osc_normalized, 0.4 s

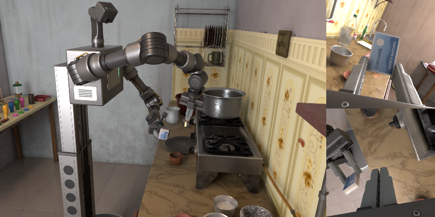R 545 -137 1177, -18 25 -95, 97 -12 -22, 2. L 420 -140 1069, 31 -95 7, -93 -29 20, 39. Base. Camera 598 -1402 1611, -13 95 -30, 99 15 2

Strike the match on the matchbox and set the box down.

[0.239, -0.048, -0.109, 0.282, -0.158, -0.124, 0.99, 0.005, 0.047, -0.280, 0.390, 0.170, 0.134, 0.33, 0.000, 0.000, 0.000]
